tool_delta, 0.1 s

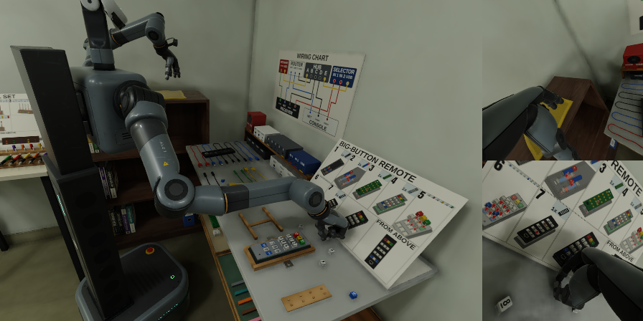R 318 534 559, 7 100 3, 98 -8 16, 2, tips 17 33 123, 25 59 124, 6 44 72, -13 40 64. L -342 145 1224, 0 100 0, -15 0 -99, 96, tips 17 13 122, 29 -106 123, 6 -107 125, -18 -107 121. Camera 555, 3 44 90, 100 -6 0

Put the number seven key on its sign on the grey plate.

R499496474500500500498t500501499i500498500m500500501r500500500 L500500500
